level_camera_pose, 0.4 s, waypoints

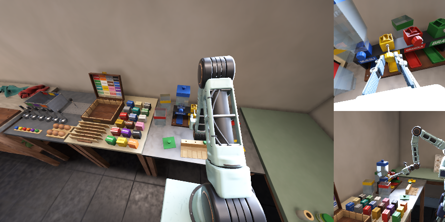R 216 662 551, 13 50 86, 99 0 -15, 32. Base. Camera 832, 0 74 68, 100 0 0
R554666388513550586599500485032 B500500500

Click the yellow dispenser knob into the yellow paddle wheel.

R554666390514550585599500484020
